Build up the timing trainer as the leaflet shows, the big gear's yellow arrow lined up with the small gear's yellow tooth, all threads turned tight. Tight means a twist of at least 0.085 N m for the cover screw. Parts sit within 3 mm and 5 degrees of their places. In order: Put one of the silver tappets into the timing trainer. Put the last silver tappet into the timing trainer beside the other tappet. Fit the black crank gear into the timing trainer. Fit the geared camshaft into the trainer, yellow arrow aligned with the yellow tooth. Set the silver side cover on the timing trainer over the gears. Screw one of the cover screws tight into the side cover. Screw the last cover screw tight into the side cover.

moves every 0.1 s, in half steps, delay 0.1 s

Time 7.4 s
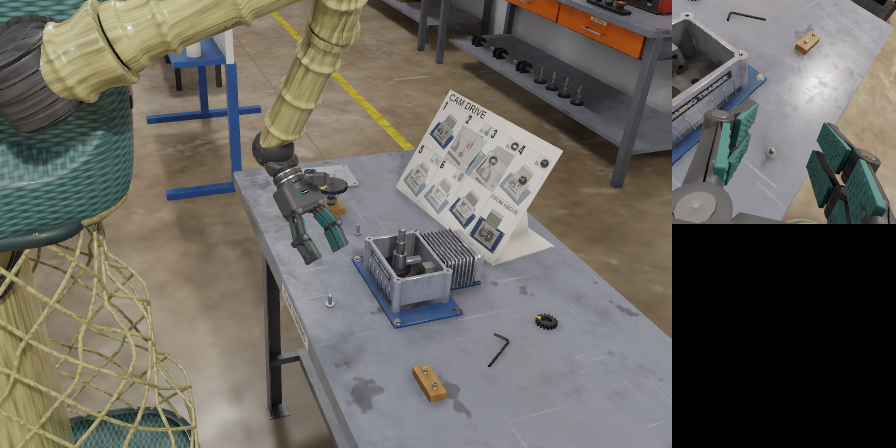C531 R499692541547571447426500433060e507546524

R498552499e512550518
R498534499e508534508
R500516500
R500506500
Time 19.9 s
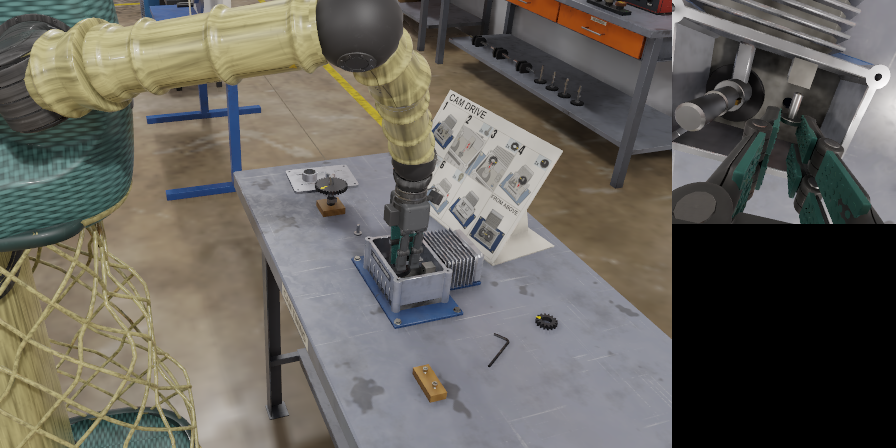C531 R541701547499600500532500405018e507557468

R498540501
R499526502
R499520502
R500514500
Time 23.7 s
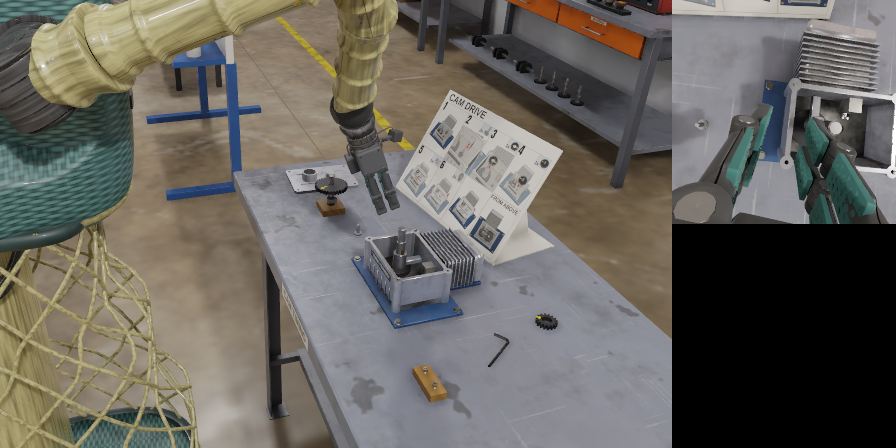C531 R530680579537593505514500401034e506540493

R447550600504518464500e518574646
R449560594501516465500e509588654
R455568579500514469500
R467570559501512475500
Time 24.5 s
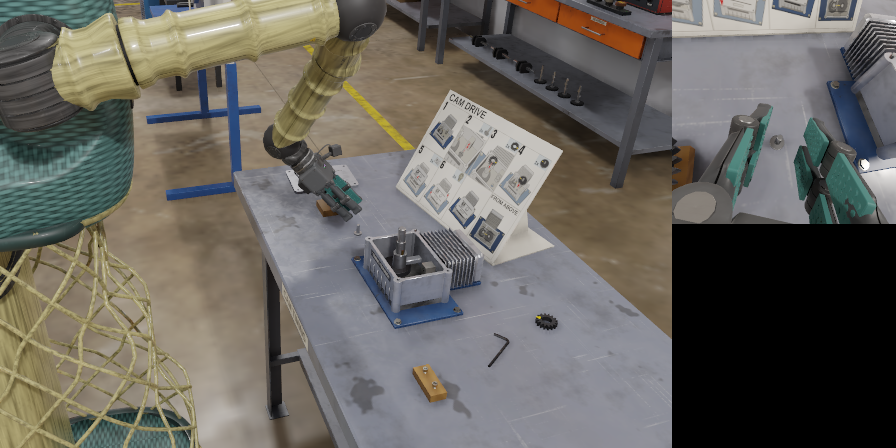C531 R513704609570571496495500400034e508570542

hold
hold
R513510497
R528520495
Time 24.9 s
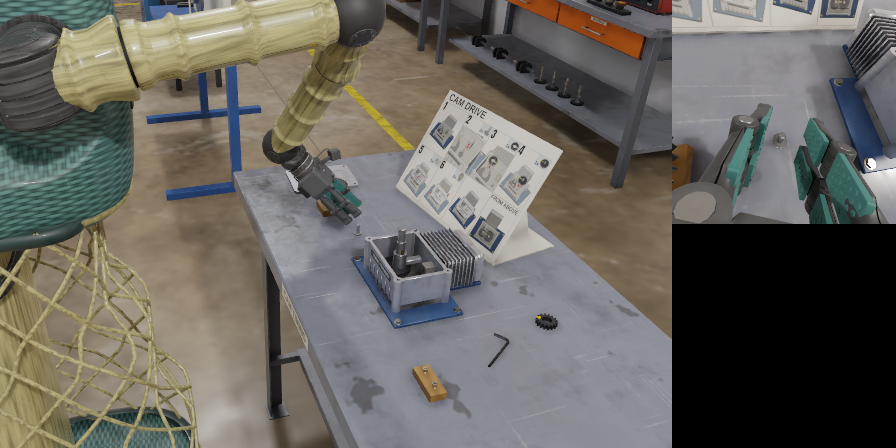C531 R513705609571570497495500400034e508572543

R528528495
R518528497e505524495
R506524500
R502516501
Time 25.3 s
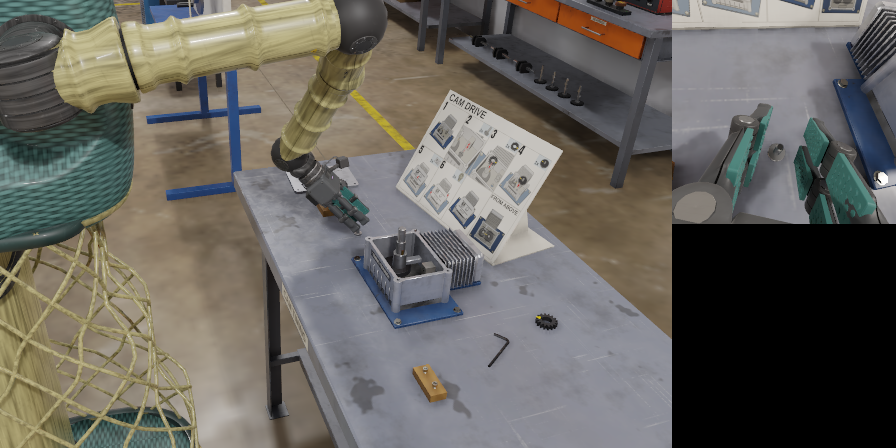C531 R519711608571571496495500400034e509576543

hold
R500502500
hold
hold
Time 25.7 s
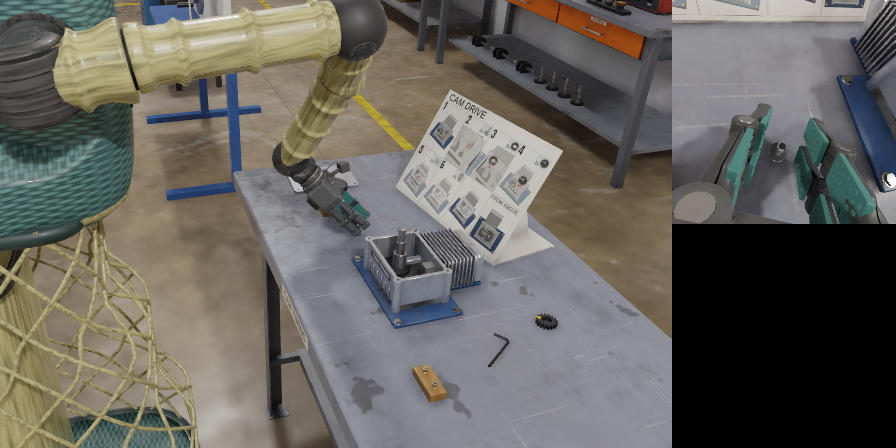C531 R519713608571571497495500400034e509577543

R498500499500500500466
hold
hold
hold
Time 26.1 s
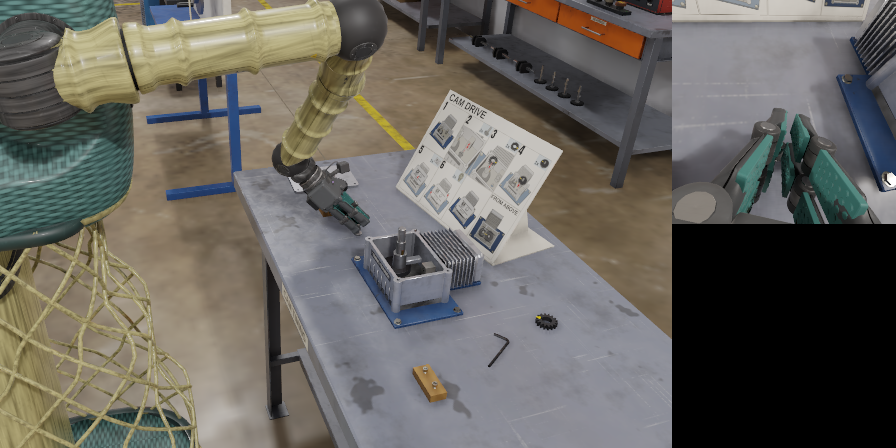C531 R519713608571571497495500400007e509578543

hold
hold
R504496501499500510500
R506492500500500521500
R513492499501500534500e515476440
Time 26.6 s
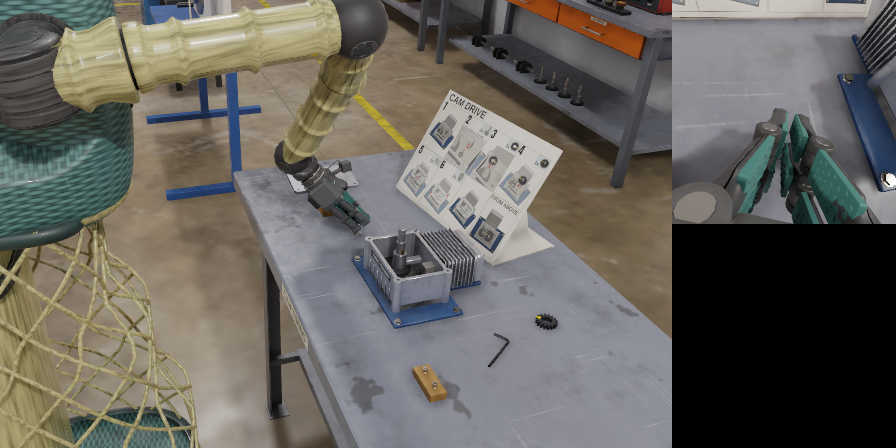C531 R519713608567574496495500400006e510577542

R518494497501500548500e518478422
R521494498502500559500e518482414
R523496498505500564500e518500414
R523502498505500566500e519532418
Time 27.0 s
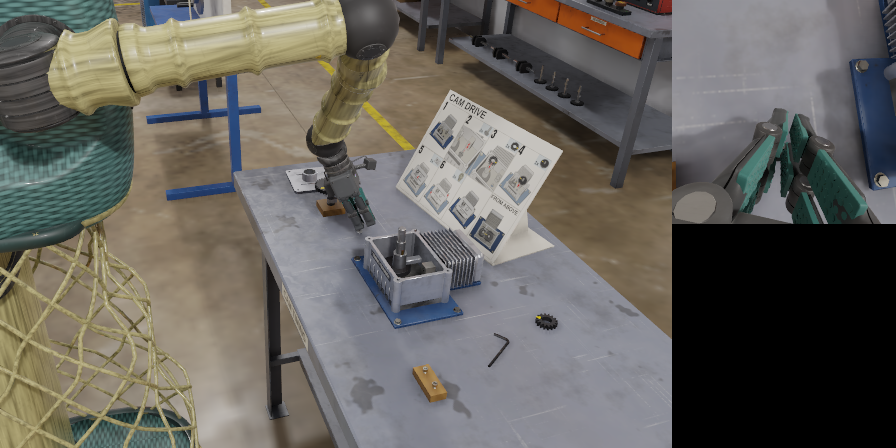C531 R523712608537593497495499400006e513572528

R523504500505500564500e518560422
R521508500504500559500e514580435
R518512497503500555500e510594451
R513514497504500545500
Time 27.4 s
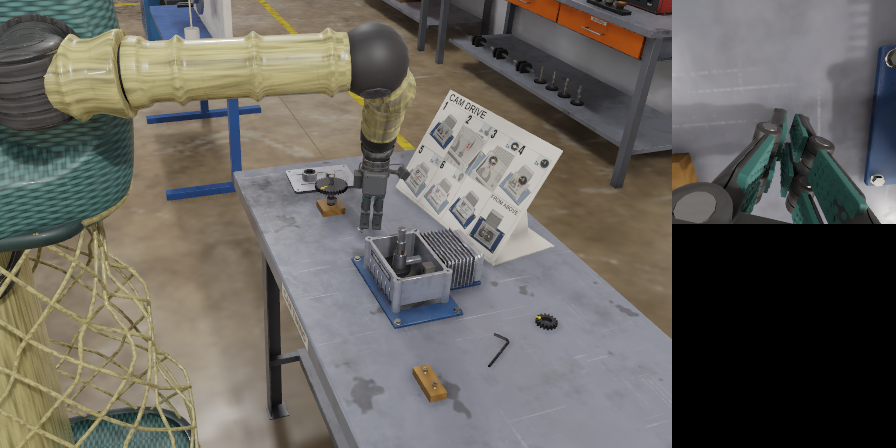C531 R527713608492600500495499400006e516583513

R509512498503500534500
R504510499502500523500
R502510501500500515500
hold
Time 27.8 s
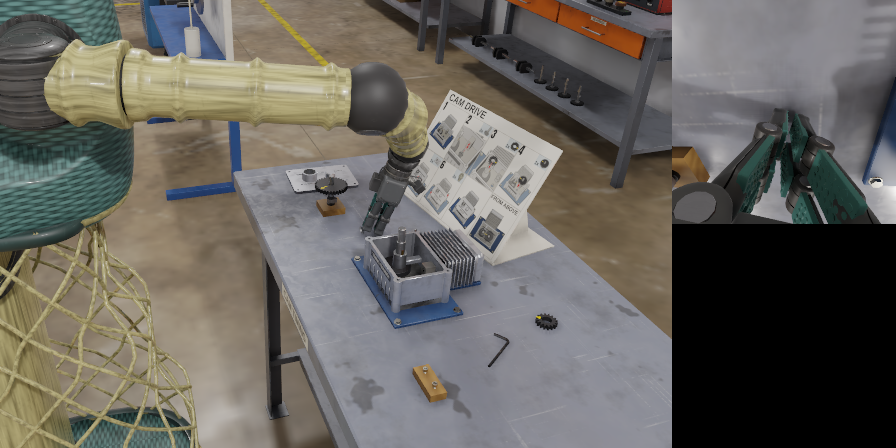C531 R529715608470595502495500400006e516597508

hold
hold
hold
R500502500500500500528
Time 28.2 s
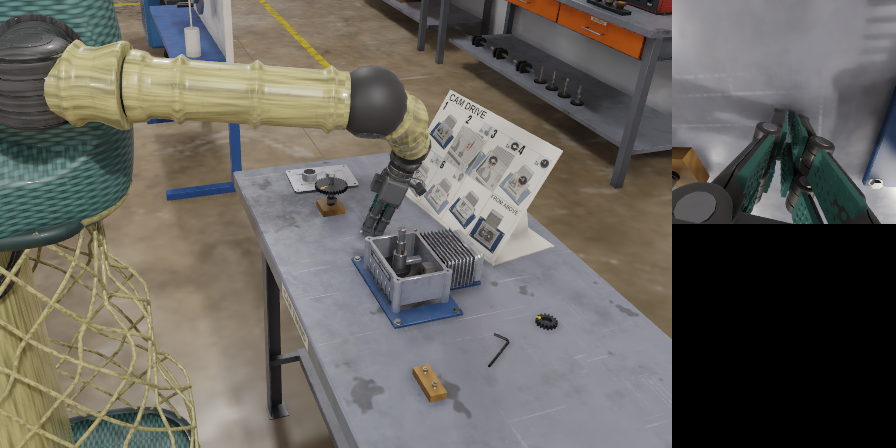C531 R529715608468595501495500400006e516599508

hold
hold
hold
R498494501
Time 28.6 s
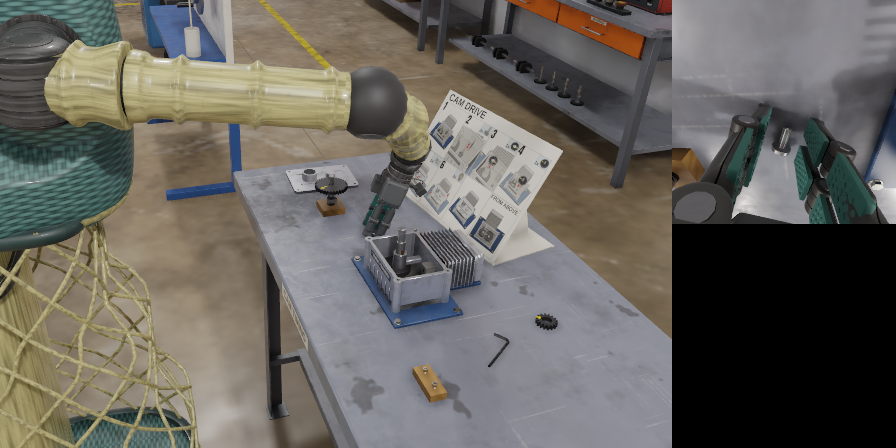C531 R529716608468595501495500400034e516599509

R493486502
R485478502501500498500
R470476502500500494500
R462478502498500491500e501468490
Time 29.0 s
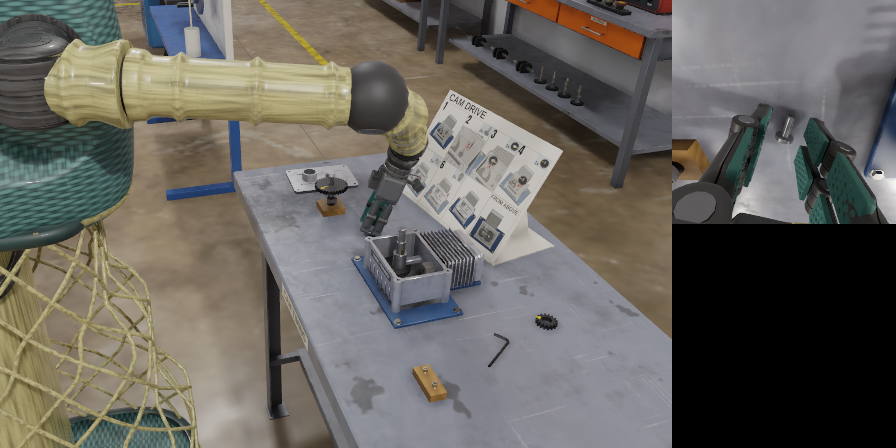C531 R527713608469595502495500400034e516597508

R464486502500500492500e501476496
R475494501e501482498
Re500492500
R496500499
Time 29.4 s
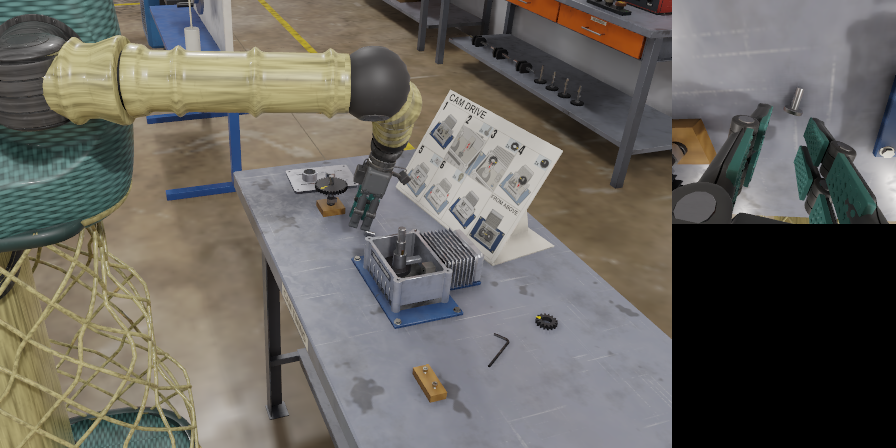C531 R520710608474596502495500400034e516591507

R500498500498500499500
hold
hold
R498510499
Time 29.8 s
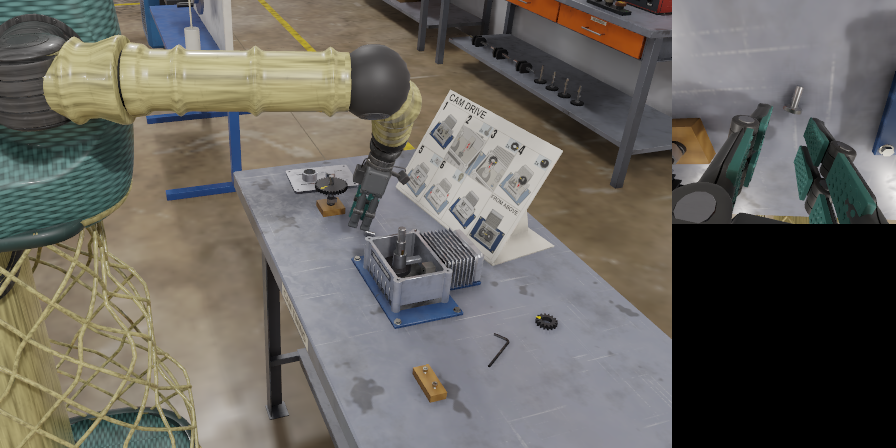C531 R520710608474597501495500400034e516590508

R497518497
R497520497
R498516499
R498514499e499516496
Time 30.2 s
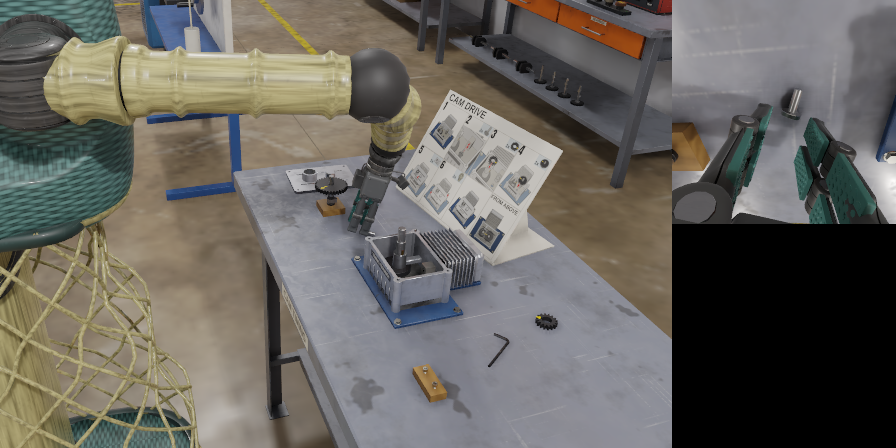C531 R520713608474596501495500400034e516592508

R500510500e500516494
R500506500e503504497
Re499498502
hold
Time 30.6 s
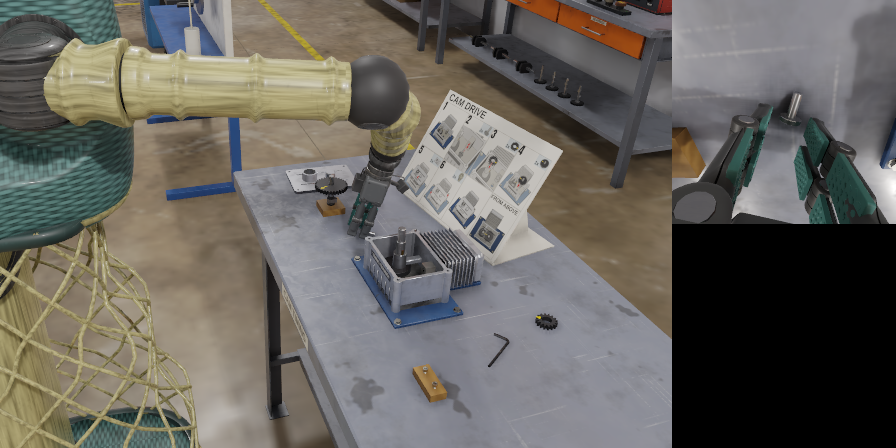C531 R520716608474596501495500400034e516594508

hold
R500500500502500501466
hold
hold
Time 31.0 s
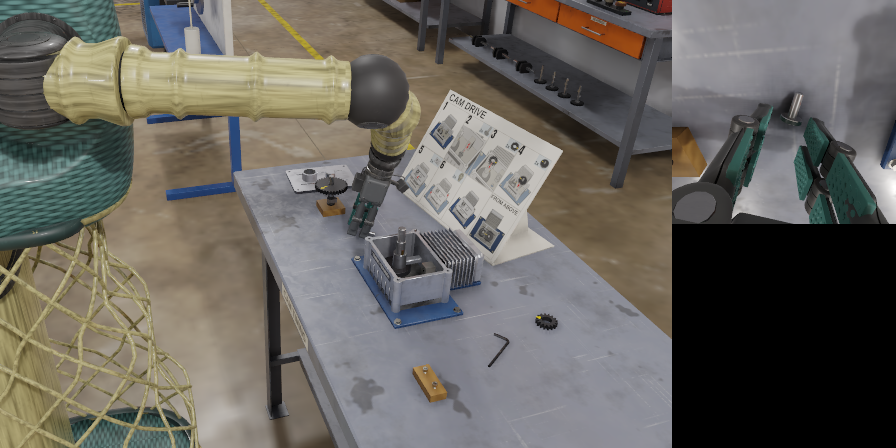C531 R520715608474596502495500400031e516594508

hold
hold
hold
hold
R501482498
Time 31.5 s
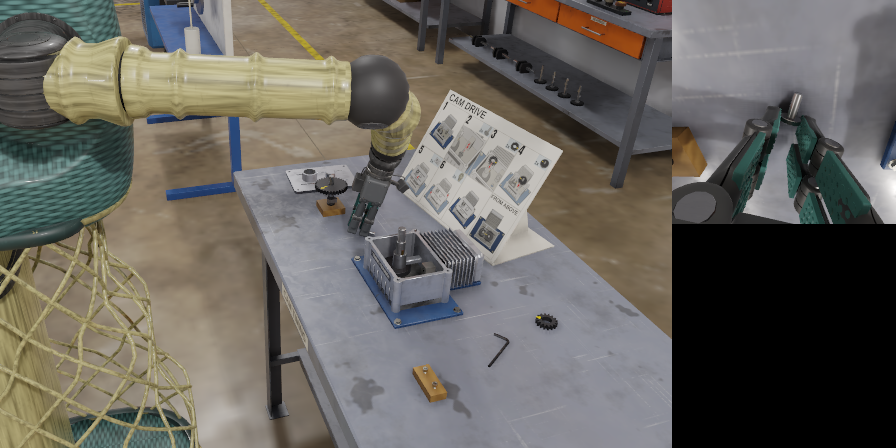C531 R520715608474596502495500400018e516594507

R501462496
R506438479499496496500
R513422460500492494500e499438452
R521416439500490494500e496436432
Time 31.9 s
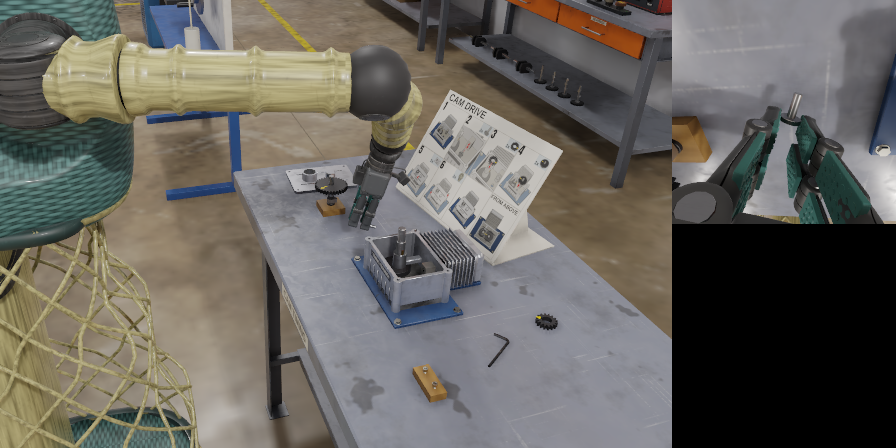C531 R520708606475597501496500400018e516588505

R526420422498488493500e492440423
R530428413499484489500e488438418
R532436407499482489500e483444412
R534444399499482489500e478450407
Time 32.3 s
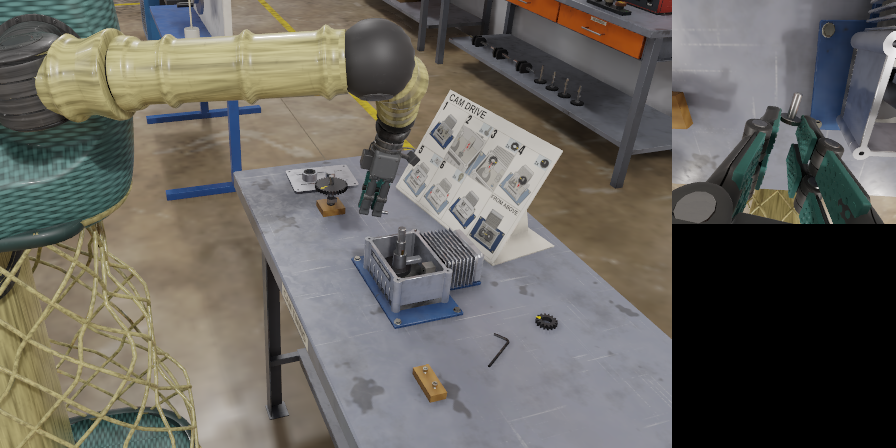C531 R526691590482598500506501400018e515574488

R535454396501482488500e474458406
R536468394501482488500e472468407
R538480394501482488500e469480404
R534504401501484488500e472496415
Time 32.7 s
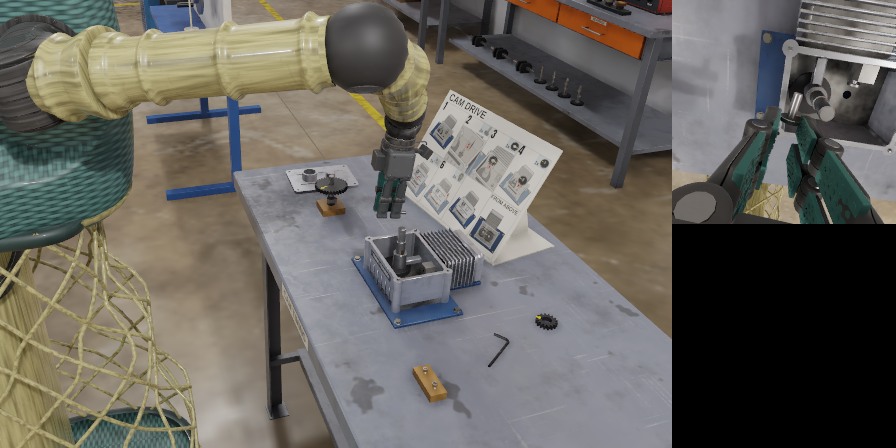C531 R532681571490600499517501402018e509565467

R527526416501486490500e478510431
R521546439500488492500e488518459
R513554466502492494500e497526481
R504548485e503524497
